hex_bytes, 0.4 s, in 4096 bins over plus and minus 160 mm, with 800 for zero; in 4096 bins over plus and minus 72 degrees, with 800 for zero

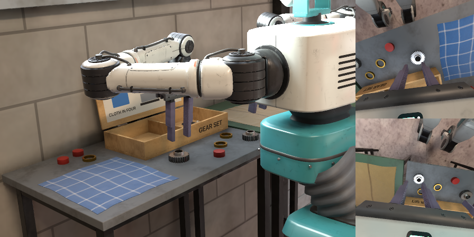R 230 383 1464, -13 98 12, -69 0 -73, 46. L -18 416 1324, -6 99 9, -80 1 -60, 46. Base. Camera 486, -1 27 96, 100 5 0

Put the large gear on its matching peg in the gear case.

800800800800800800A3488D89188D7FD80180CA4A800800800
